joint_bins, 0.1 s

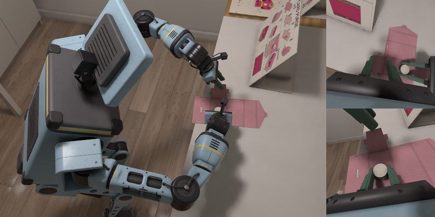R joints 110 29 -88 85 -84 37 -24, 622 3 802, 25 72 -65, 94 -33 0, 35. L joints 122 30 -86 91 -114 70 45, 662 102 873, 50 -16 -85, -33 -94 -2, 36. Torso joints 308. Base. Camera 322 -755 2050, 4 56 -83, 98 -19 -8

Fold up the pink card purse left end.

128 128 128 128 128 128 128 0 122 133 127 136 111 118 138 160 128 128 128 128
